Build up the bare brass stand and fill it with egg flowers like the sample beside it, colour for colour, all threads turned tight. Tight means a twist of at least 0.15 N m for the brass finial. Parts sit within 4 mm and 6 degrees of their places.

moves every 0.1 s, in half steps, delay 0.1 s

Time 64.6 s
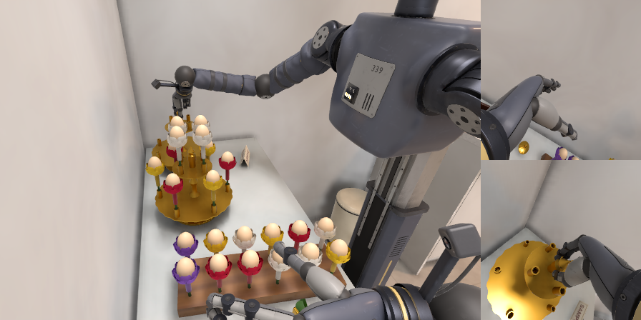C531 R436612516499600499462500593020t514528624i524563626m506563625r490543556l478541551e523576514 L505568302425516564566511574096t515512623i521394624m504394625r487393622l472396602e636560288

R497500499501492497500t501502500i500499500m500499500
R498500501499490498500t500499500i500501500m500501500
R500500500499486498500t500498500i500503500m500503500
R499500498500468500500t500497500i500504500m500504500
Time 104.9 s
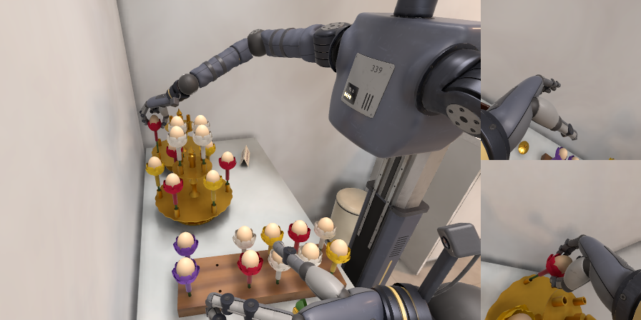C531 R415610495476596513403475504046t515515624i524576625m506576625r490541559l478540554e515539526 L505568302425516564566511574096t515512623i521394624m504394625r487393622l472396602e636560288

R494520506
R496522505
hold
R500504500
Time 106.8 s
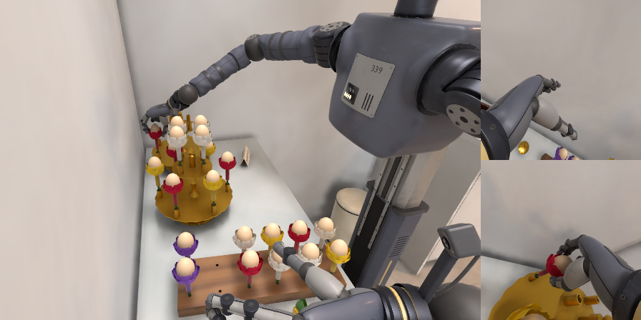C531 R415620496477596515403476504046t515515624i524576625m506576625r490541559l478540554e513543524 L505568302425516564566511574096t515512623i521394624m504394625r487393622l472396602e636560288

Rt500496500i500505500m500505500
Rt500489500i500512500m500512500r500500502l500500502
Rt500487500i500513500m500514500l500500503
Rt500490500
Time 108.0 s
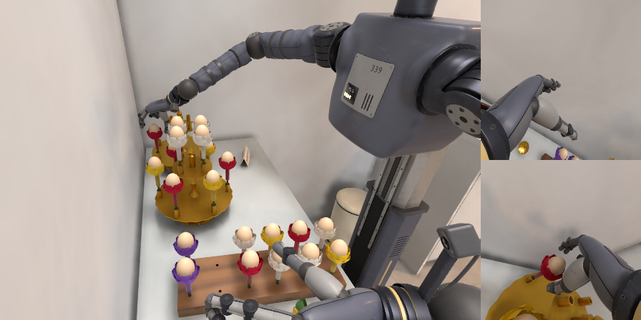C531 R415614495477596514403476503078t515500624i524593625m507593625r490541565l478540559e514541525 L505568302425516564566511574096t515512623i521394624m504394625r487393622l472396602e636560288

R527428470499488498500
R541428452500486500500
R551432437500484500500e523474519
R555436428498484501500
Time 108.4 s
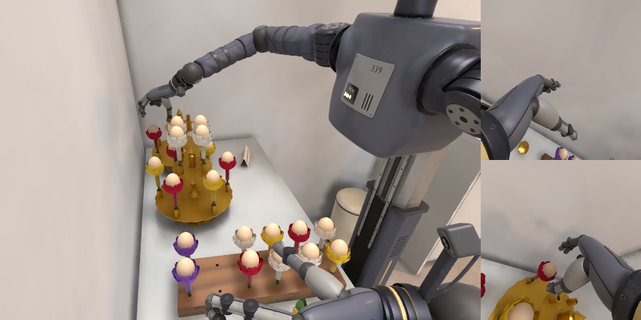C531 R422598488476596512403476495078t515500624i524593625m507593625r490540566l479539559e519536529 L505568302425516564566511574096t515512623i521394624m504394625r487393622l472396602e636560288

R557442424498484501500
R559446423499484498500
R557448420499484498500
R556450418499482498500
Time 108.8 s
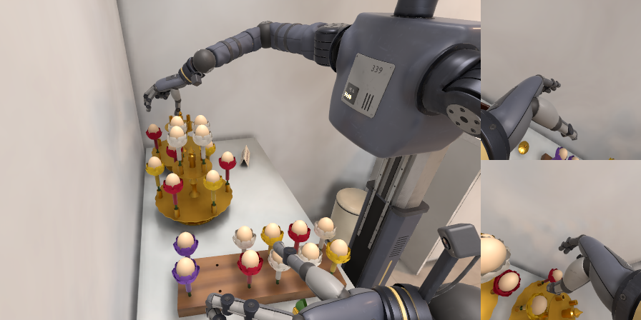C531 R434586471474596509405476483078t515500624i524593625m507593625r490540566l479539559e522532532 L505568302425516564566511574096t515512623i521394624m504394625r487393622l472396602e636560288

R555454416499482498500
R554456415500482500500e479490489
R555462412500480500500e471486482
R555466412499480498500
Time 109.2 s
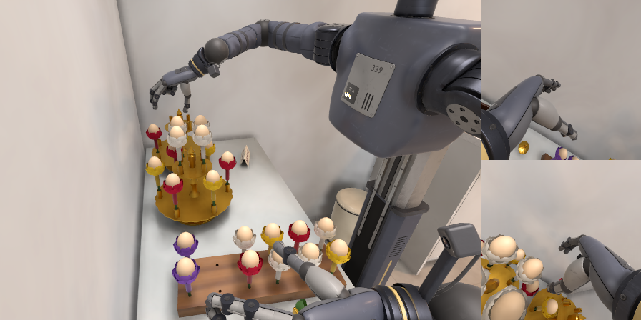C531 R446576452473596505408475470078t515500624i524593625m507593625r490540566l479539559e519531530 L505568302425516564566511574096t515512623i521394624m504394625r487393622l472396602e636560288

R555474409499480498500
R556480406497480499500
R556490406497478499500
R557500408499478498500
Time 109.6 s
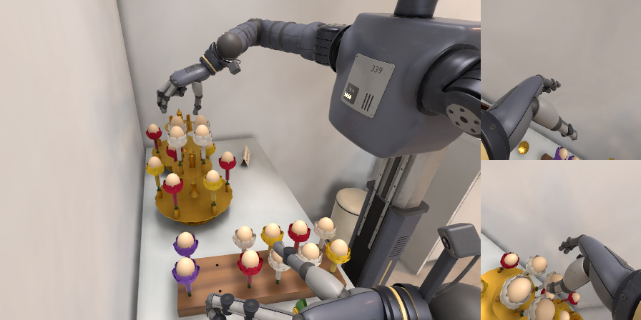C531 R458570432473596500413475457078t515500624i524593625m507593625r490540566l479539559e511529524 L505568302425516564566511574096t515512623i521394624m504394625r487393622l472396602e636560288

R560512409500478500500e448502443
R560524409498478501500e449504437
R557532413497478499500e453518437
R558540417499480498500e455526431
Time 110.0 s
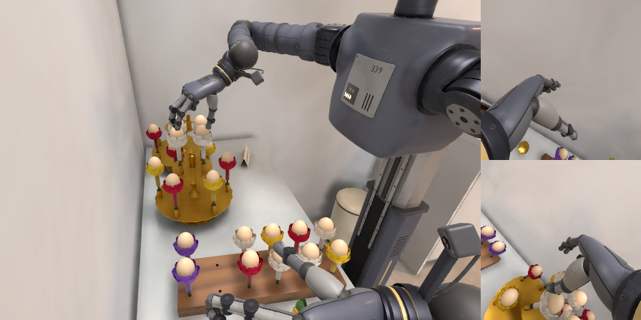C531 R469573415473596496420475445078t515500624i524593625m507593625r490540566l479539559e500530512 L505568302425516564566511574096t515512623i521394624m504394625r487393622l472396602e636560288

R557546420500480500500
R556550418500480500500
R555554421497482499500
R556556422497482499500e476542421
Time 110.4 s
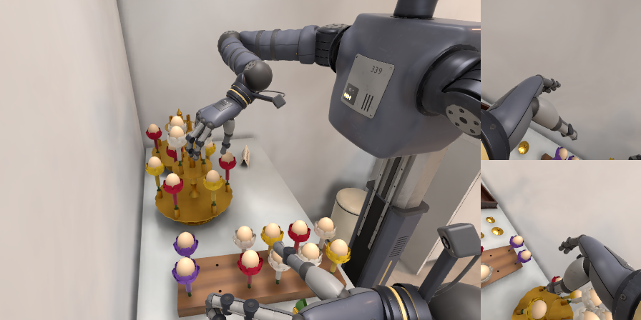C531 R483584394475596491431475432078t515500624i524593625m507593625r490540566l479539559e490537496 L505568302425516564566511574096t515512623i521394624m504394625r487393622l472396602e636560288

R555556424499482498500
R555558424500484500500
R553560425498484501500
R553560425497484499500e502548425
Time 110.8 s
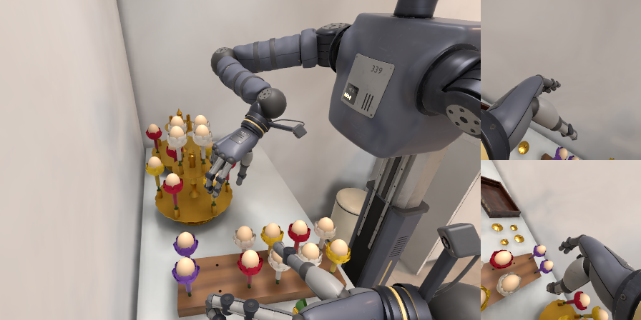C531 R495597377477596487439475424078t515500624i524593625m507593625r490540566l479539559e486547478 L505568302425516564566511574096t515512623i521394624m504394625r487393622l472396602e636560288

R552564430499484498500e508546428
R547568435500484500500e512546435
R538568447500484500500e517544450
R528564460497488499500e517538466
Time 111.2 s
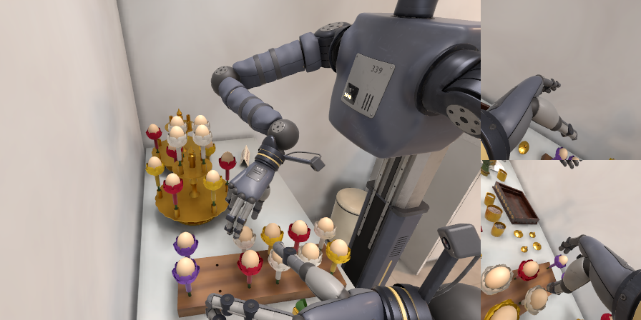C531 R505611362479596484449475418078t515500624i524593625m507593625r490540566l479539559e488558462 L505568302425516564566511574096t515512623i521394624m504394625r487393622l472396602e636560288

R517554478497490499500
R509540492
R502522499500496500500
hold
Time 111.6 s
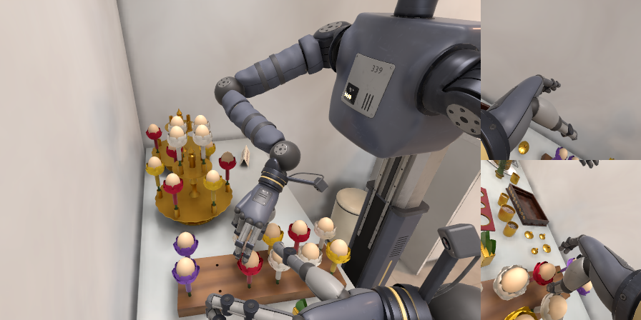C531 R509621357480596482454475415078t515500624i524593625m507593625r490540566l479539559e491565457 L505568302425516564566511574096t515512623i521394624m504394625r487393622l472396602e636560288

hold
hold
hold
R498520501t500504500i500496500m500496500
R498540501498502501500t500505500i500495500m500495500
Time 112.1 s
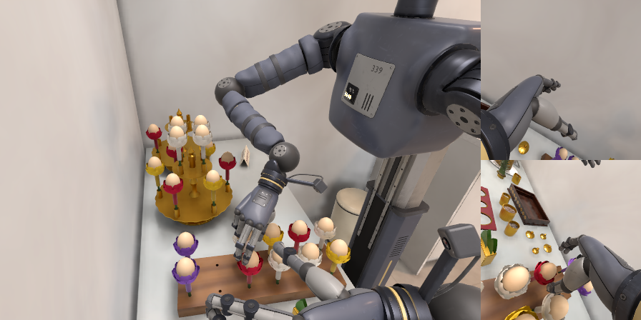C531 R509622357480596482455475414078t515500624i524593625m507593625r490540566l479539559e491565457 L505568302425516564566511574096t515512623i521394624m504394625r487393622l472396602e636560288

R501550502i500495500m500495500e514526501
R501546502t500505500i500495500m500495500
R500538500t500504500i500495500m500495500
R500528500t500504500i500495500m500495500
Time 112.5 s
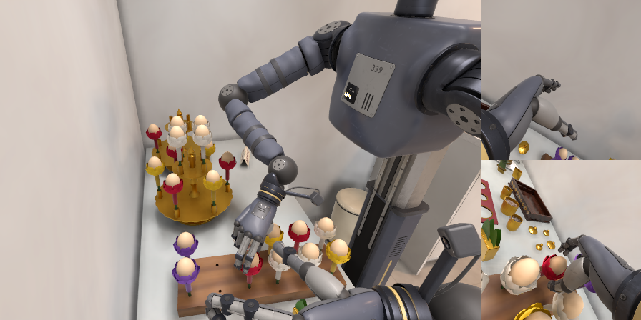C531 R508632358480596482454474415066t515506624i524586625m506587625r490540566l479539559e494570458 L505568302425516564566511574096t515512623i521394624m504394625r487393622l472396602e636560288

R500516500t500504500i500495500m500495500
R500506500t500504500i500495500m500495500
Rt500504500i500495500m500495500
R500500500t500504500i500495500m500495500
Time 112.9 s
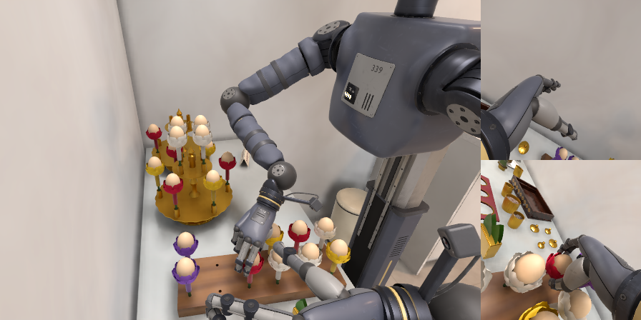C531 R508635358480596482454474415056t515510624i524581625m506582625r490540566l479539559e495572458 L505568302425516564566511574096t515512623i521394624m504394625r487393622l472396602e636560288

Rt500499500i500501500m500495500
Rt500503500i500499500m500499500
Rt500507500i500498500m500499500r500500497l500500498
hold
Ri500497500m500497499r500500497l501500497
Ri499496500m500496499r500500497
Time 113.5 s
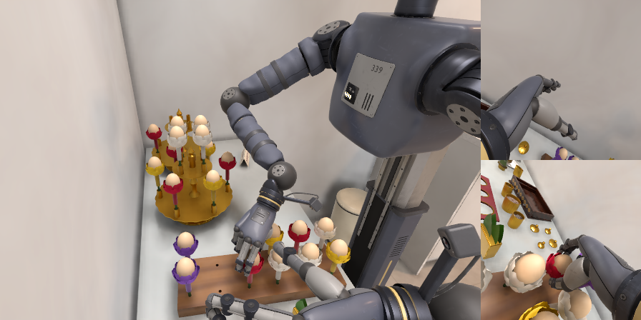C531 R508635358480596482454474415052t515512625i524579626m506579626r490540564l478539558e495572458 L505568302425516564566511574096t515512623i521394624m504394625r487393622l472396602e636560288

Rl501501498
Rt500506499r500501498l500501498
R500496500r500501498
R500478500
R500456500e484476500
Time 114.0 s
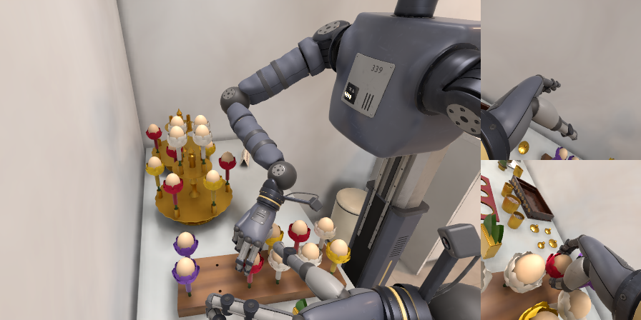C531 R508635358480596482454474415051t515512624i523578626m506578625r490541560l479540554e495572458 L505568302425516564566511574096t515512623i521394624m504394625r487393622l472396602e636560288

R498430501499502498500e478462499
R494412506500506500500e477456500
R485402514500510500500e475450505
R476400521500514500500e474446515
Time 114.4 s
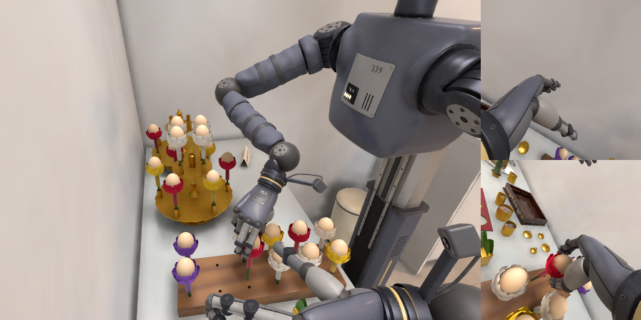C531 R508621358479596482452474416050t515513624i523578626m506577625r490541560l479540554e491565458 L505568302425516564566510574096t515512623i521394624m504394625r487393622l472396602e636560288

R464402530500514500500e478444525
R457406537502514499500e480442533
R452412545502516499500e483444542
R451416550500516500500e487444549
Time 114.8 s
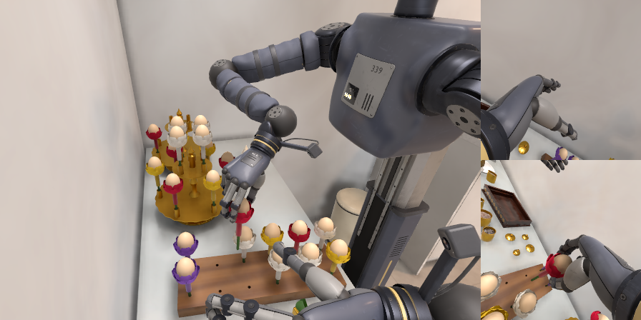C531 R499598365478596484443474422049t515513624i523578626m506577625r490541560l479540554e486553463 L505568302425516564566511574096t515512623i521394624m504394625r487393622l472396602e636560288

R448420554500516500500e493448555
R449422558500518500500t500507500i500496499m500497499r499501499l500500499e497446558
R449426563501518502500e502450562
R451428566501516502500e508452565
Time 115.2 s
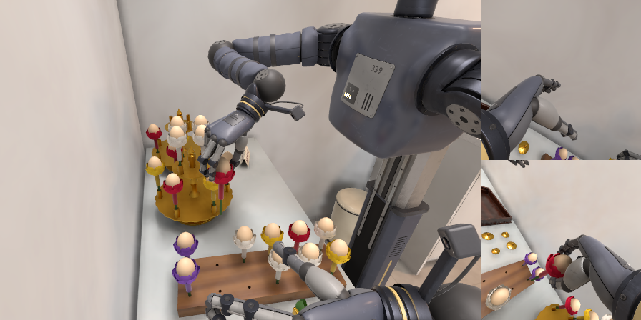C531 R488581378476596487433474430048t515513624i523577625m506577625r490541559l479540554e485542475 L505568302425516564566511574096t515512623i521394624m504394625r487393622l472396602e636560288

R453430570500518500500e513454569
R457430572500518500500e518454566
R459434576500518500500e524460567
R458436578500518500500e529464569 Le500500500
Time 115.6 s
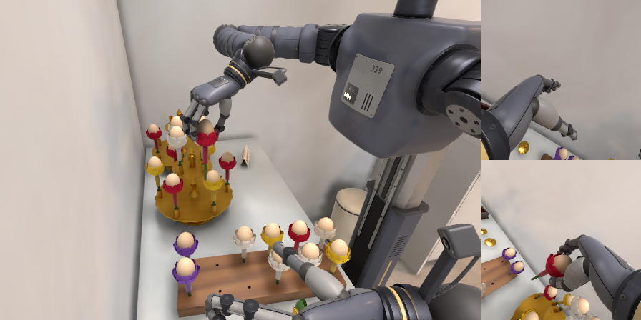C531 R478566393474596490425474439048t515514624i523576625m507576625r490542559l478540553e488532490 L505568302425516564566511574096t515512623i521394624m504394625r487393622l472396602e636560288

R460440582502520499500e533468571
R460444586502520499500e538476568
R462450590500520500500e544482571
R464456593500522500500e548486569
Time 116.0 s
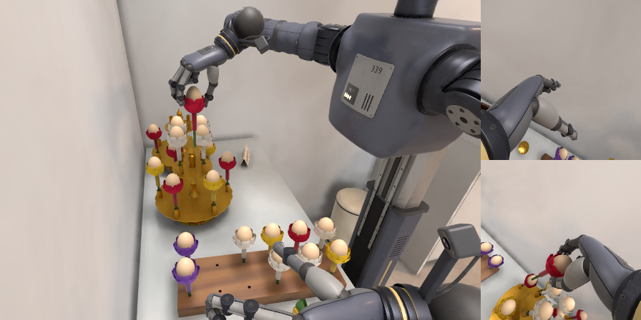C531 R470553412474596494417474451047t515514624i523576625m507576625r490542559l478540553e495525505 L505568302425516564566510574096t515512623i521394624m504394625r487393622l472396602e636560288

R469466597500522500500e553492566
R471476601501524502500e557498564
R473486604501524502500e563502563
R477498607502524499500
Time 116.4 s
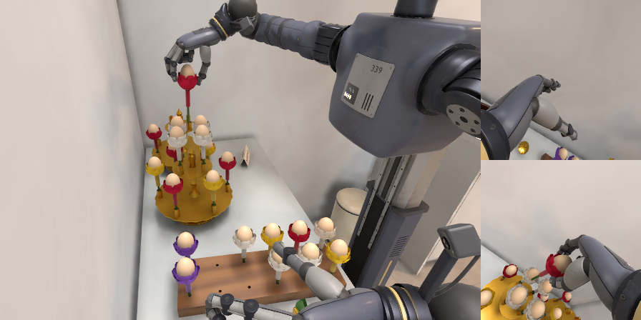C531 R463546433472596499410474466047t515514624i523576625m507576625r490542559l478540553e507523520 L505568302425516564566511574096t515512623i521394624m504394625r487393622l472396602e636560288

R481512606502524499500
R487524603500524500500
R490536601500524500500
R495544598500522500500
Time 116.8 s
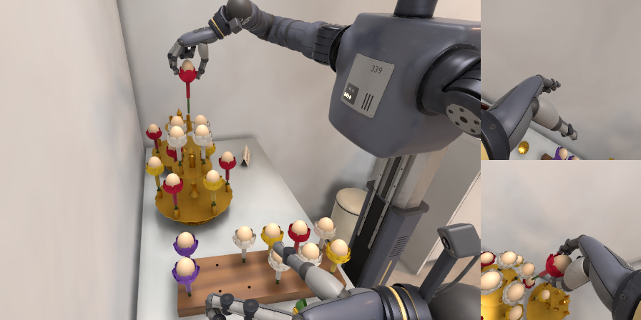C531 R459550456473596503405474483047t515515624i523576625m507576625r490542559l478540553e522526532 L505568302425516564566511574096t515512623i521394624m504394625r487393622l472396602e636560288

R499552593500520500500
R502560590501520502500
R505566587503518501500
R508568584502516499500
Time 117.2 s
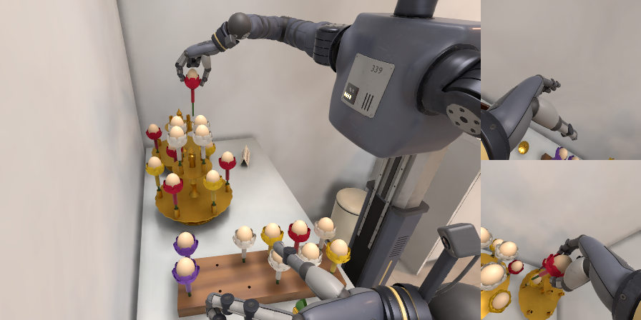C531 R459562477474596508404474497047t515515624i523576625m507576625r490542559l478540553e540528540 L505568302425516564566511574096t515512623i521394624m504394625r487393622l472396602e636560288

R509572578500516500500
R510578576500516500500e551498512
R511582570500516500500t501506499m499497500e539502507
R510586564500514500500
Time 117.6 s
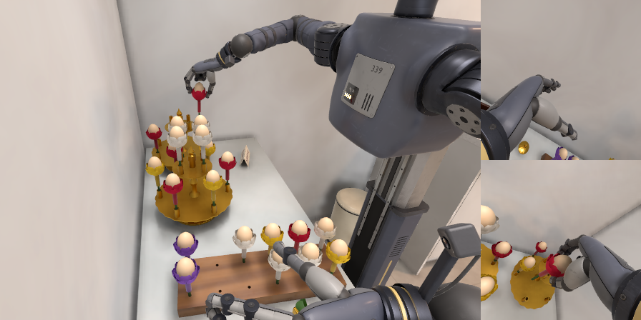C531 R461578494475596511404474509046t515515624i523576625m507576625r490542559l478540553e553527543 L505568302425516564566511574096t515512623i521394624m504394625r487393622l472396602e636560288

R510590557500514500500
R510590548500514500500
R506582534500510500500
R505572520500508500500
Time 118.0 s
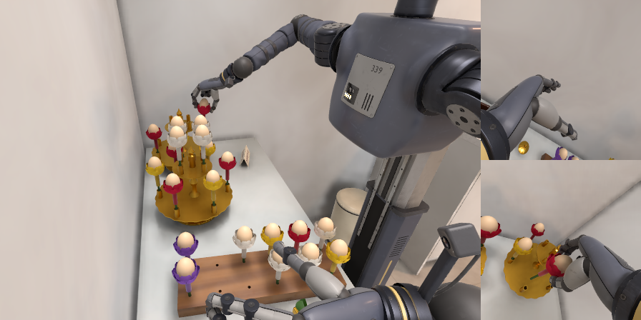C531 R464595504476596513405474517046t516515624i523576625m506576625r490542559l478540553e556527544 L505568302425516564566511574096t515512623i521394624m504394625r487393622l472396602e636560288

R503554510500506500500
R500538504500506500500
R499520503
hold
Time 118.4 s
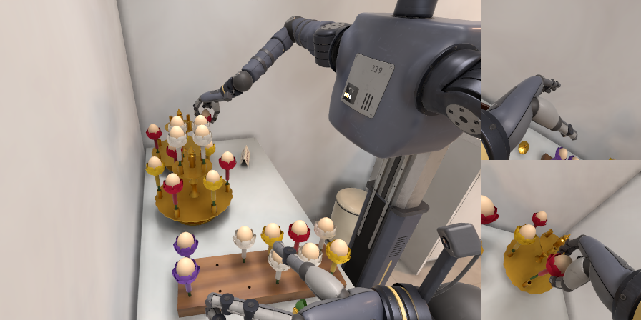C531 R464609508477596514406474523046t516515624i523576625m506576625r490542559l478540553e551528543 L505568302425516564566511574096t515512623i521394624m504394625r487393622l472396602e636560288

R502498499
hold
hold
hold
R501508495505500497500t499505500i500497500
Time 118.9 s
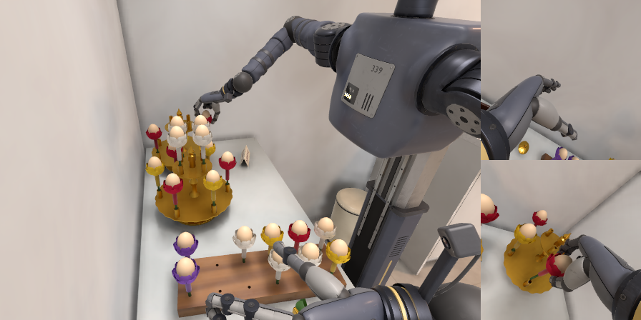C531 R464609508477596514406474523045t516516624i523576625m506575625r490542559l478540553e550528543 L505568302425516564566511574096t515512623i521394624m504394625r487393622l472396602e636560288

R503514494510500494500
R501518497
R497516502
R496520505
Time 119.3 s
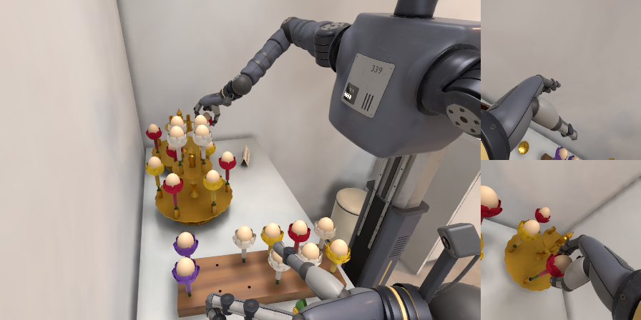C531 R465611507480596519405476521045t515515624i523576625m506575625r490542559l478540553e547529542 L505568302425516564566511574096t515512623i521394624m504394625r487393622l472396602e636560288

R499522505
R499516503
hold
hold
